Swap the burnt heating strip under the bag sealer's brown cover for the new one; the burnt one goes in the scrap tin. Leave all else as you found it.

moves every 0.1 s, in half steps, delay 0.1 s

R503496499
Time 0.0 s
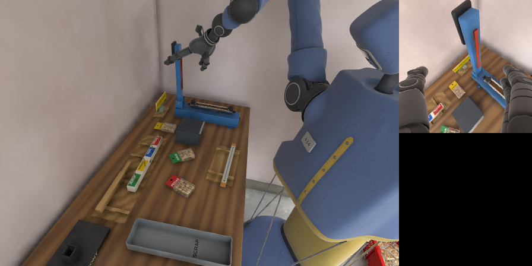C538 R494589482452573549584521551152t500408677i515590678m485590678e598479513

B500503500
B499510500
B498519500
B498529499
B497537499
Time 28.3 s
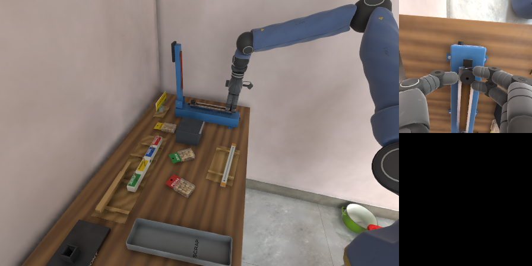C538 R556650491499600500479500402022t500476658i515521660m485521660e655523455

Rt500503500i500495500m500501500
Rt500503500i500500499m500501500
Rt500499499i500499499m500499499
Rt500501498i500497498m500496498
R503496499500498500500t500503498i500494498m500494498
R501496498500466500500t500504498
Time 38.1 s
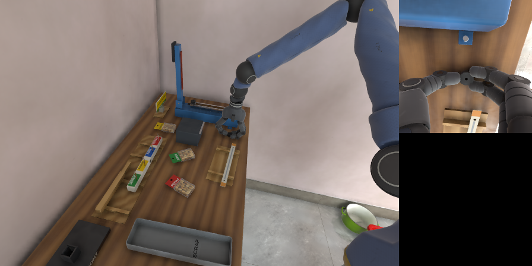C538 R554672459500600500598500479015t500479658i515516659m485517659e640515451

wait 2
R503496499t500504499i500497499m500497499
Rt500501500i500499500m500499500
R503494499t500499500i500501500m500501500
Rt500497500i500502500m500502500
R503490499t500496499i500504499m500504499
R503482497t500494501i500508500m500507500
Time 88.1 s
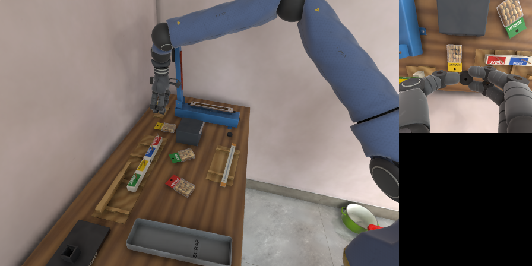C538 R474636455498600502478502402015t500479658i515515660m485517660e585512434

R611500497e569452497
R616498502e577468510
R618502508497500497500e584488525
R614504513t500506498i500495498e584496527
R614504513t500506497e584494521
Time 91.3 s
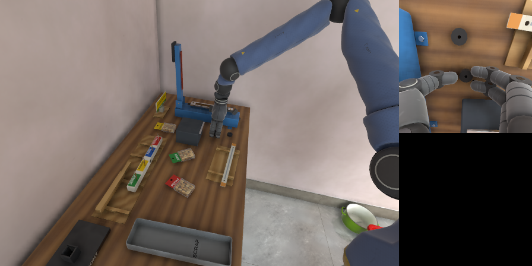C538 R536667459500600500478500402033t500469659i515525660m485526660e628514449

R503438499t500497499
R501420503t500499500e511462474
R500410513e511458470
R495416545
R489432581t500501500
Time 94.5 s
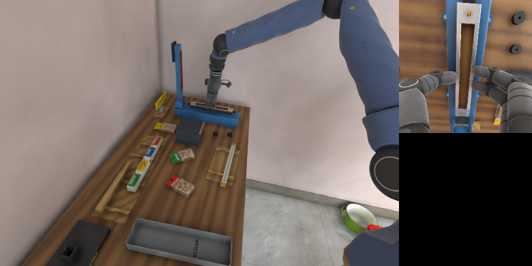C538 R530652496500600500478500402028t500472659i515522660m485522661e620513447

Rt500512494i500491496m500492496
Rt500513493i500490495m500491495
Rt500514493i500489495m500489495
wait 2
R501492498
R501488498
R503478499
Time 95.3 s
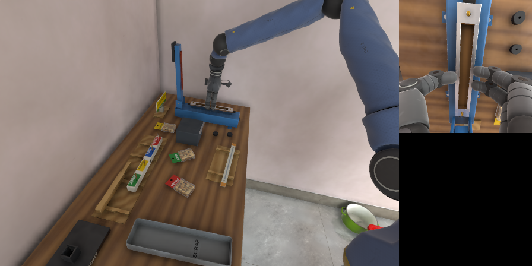C538 R530651496500600500478500402028t500472659i515523660m485523660e620512447

R503470497
R503456497
R502448494
R500450470
R497460437
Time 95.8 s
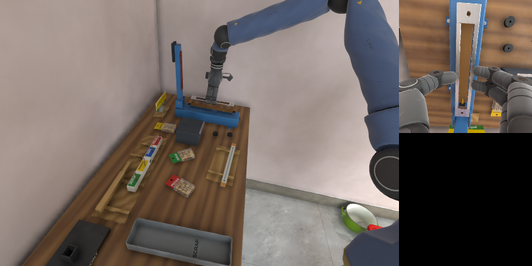C538 R530640493500600500478500402028t500472659i515523660m485523660e623506443

R494474409
R493488387e510484491
R493496381e505488491
R493496381
R494496379
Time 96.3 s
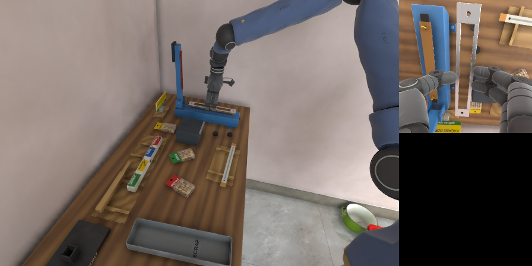C538 R528637463500600501478501402028t500472659i515523660m485523660e627501439

R493496381
R492498378e488500498
R492498378e482500498
R491496380e477502498
R492496378e473504499
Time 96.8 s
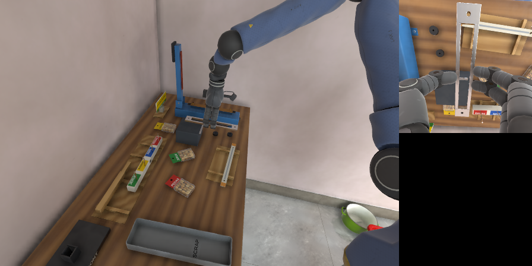C538 R525637431500600501478501402028t500472659i515523660m485523660e625498437

R494498379e467504497
R494498379e462502493
R492496378e457500489
R491496380
R491498380e446512496
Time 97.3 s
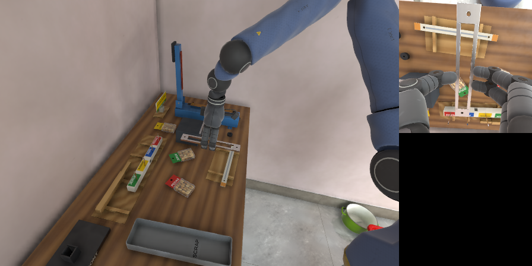C538 R523637397500600501478501402028t500472659i515523660m485523660e614496432

R492498378e440528507
R491498380497498501500e436518495
R492498383e434498470
R494504385e427516479
R494514390e420530487
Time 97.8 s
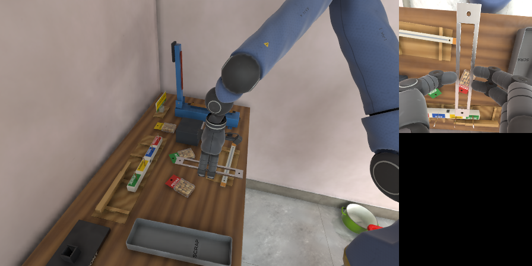C538 R521638365500600502479502402028t500472659i515523660m485523660e595498426

R494546415e416530479
R494578439498500499500e412534478
R497590465
R500584487
R501568498
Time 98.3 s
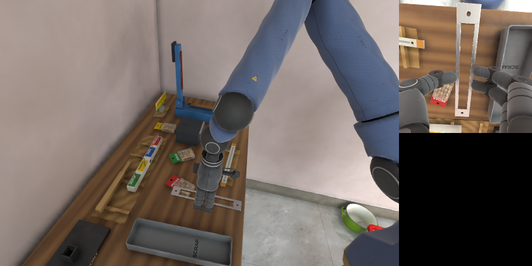C538 R520658350501600502479502402028t500472659i515523660m485523660e573506419

R502552501
R503536499
R503528499
R500518500
R500512500
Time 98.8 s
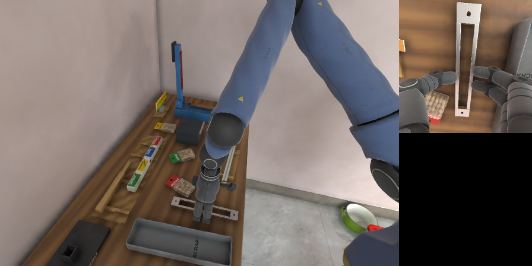C538 R520669351500600501479501402028t500472659i515523660m485523660e567511419

R503506499
R503502499
hold
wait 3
Ri500489497
R501498498
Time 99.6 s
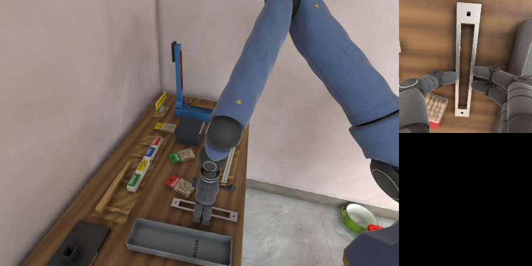C538 R520670351500600501479501402028t500472659i515523660m485523660e566512419

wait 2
R503496499t500512494i500491496m500490495
Rt500505498i500496499m500496498
R503496499t500499500i500501500m500501500
R503494499t500498500i500502500m500502500
R503490499t500496500i500504500m500504500
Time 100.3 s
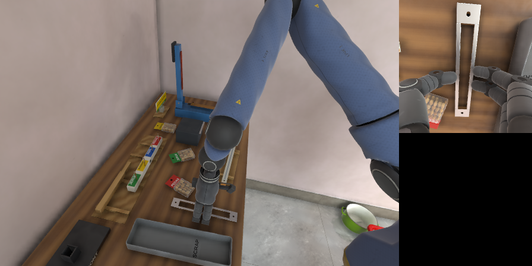C538 R520670351500600501479501402028t500472659i515523661m485523661e566512419

R501484498t500495500i500508500m500507500
R501474498t500498499i500506499
R503464499
R504450499i500501499m500501499
R502438501
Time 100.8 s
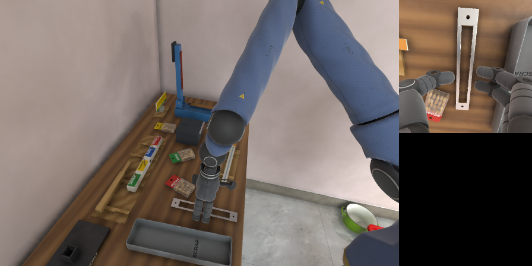C538 R519664351500600501479501402039t500468658i515530660m485530661e571508420

R502422505
R505412517
R508420549
R513438585
R513464608
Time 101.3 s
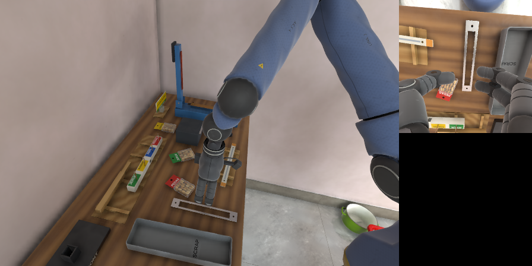C538 R520643359500600500479500402039t500469658i515530660m485529660e592503429

R513488619e578528561
R514498622e572530555
R515498620e570528548
R517498620e566524540
R516498622e562518530
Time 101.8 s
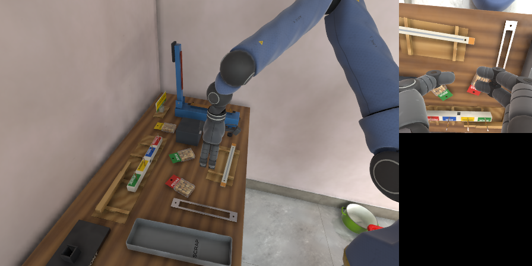C538 R524640392500600499479499402039t500469658i515530660m485529660e614511444

R516498622e556514522
R515500620e550508515
R515498620e543504511
R516498624e538500507
R516498624e531498502
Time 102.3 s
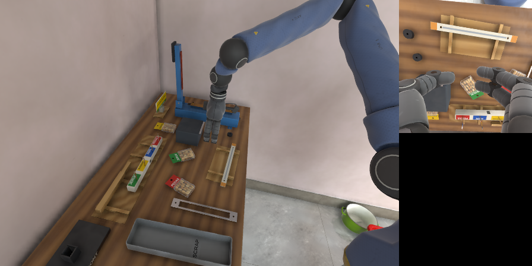C538 R527640425500600499479499402039t500469658i515530660m485529660e629513449

R516498624e523500502
R516498624e516500502
R514498622e508500501
R516498622e501502503
R516498622e494506504
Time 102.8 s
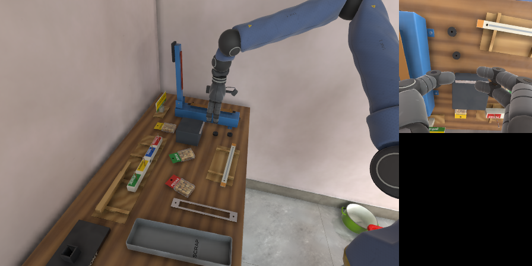C538 R531641459500600499479499402039t500469658i515530660m485529660e634513449

R516498622e488508504
R514502617e483512507
R513512602e479520512
R510524580e478526515
R508534549e479530516
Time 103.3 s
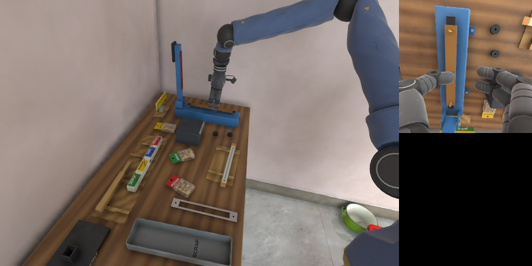C538 R534642488500600499479499402039t500469658i515530660m485529660e632515450

R505538523e486530516
R504534508e488526515
R502524501
R503516499
R503510499
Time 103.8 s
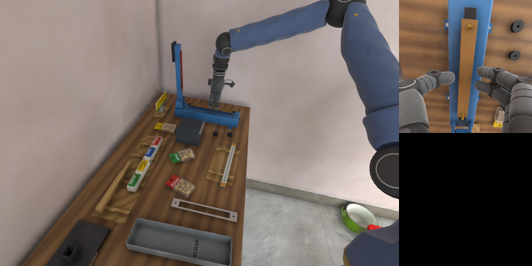C538 R535652495500600500479500402039t500469658i515530660m485529660e629521454

R501504498
R501502498
hold
hold
hold
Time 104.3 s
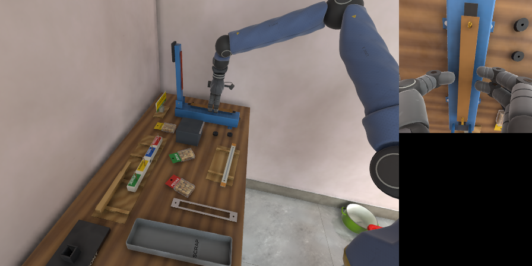C538 R534654495500600500479500402039t500469658i515530660m485529660e629521454

Rt500506500i500495500m500495500
hold
Ri500495500m500495500
Rt500502500i500495500m500495500
Rt500502500i500495500m500495500
Rt500502500i500495500m500495500
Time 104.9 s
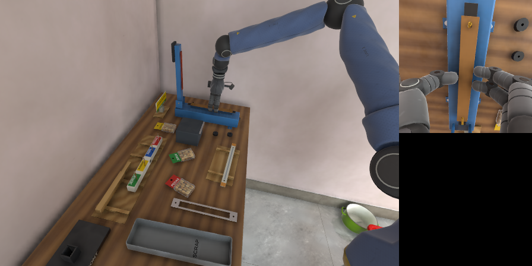C538 R534654495500600500479500402025t500475658i515522660m485522660e629521454

Rt500503500i500495500m500495500
Rt500504500i500499500m500501500
Rt500504500i500501500m500501500
Rt500499500i500499500m500499500
Rt500500499i500496499m500497499
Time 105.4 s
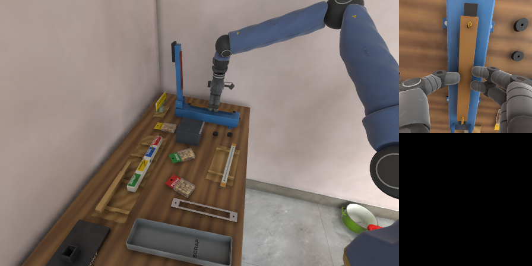C538 R534654495500600500479500402020t500479659i515521660m485521660e629521454

Rt500500499i500495498m500496499
R503496499t500502499
R504492499i500497499
R504484499
R503474499
